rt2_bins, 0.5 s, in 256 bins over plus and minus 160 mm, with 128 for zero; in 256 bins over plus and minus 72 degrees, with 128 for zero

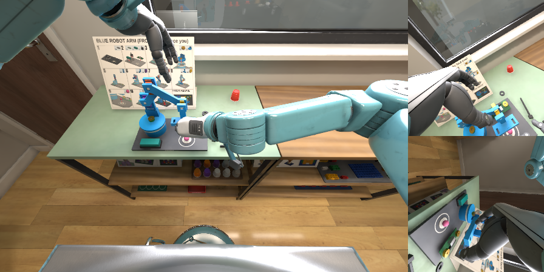R 461 36 941, 73 2 -68, 0 100 4, 46, tips 15 5 125, 15 88 126, 7 44 74. L 528 91 1096, 1 -25 -97, -100 -1 0, 75, tips 15 -2 124, 24 -92 126, 6 -91 126. Base. Camera 175 1 1273, 59 0 -80, 1 -100 0

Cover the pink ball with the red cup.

0 197 60 126 132 118 112 131 128 128 128 128 128 128 128 128 128 128 128 134 128 128 128 56 128 128 128 128 128 128 128 128 128 128 128 128
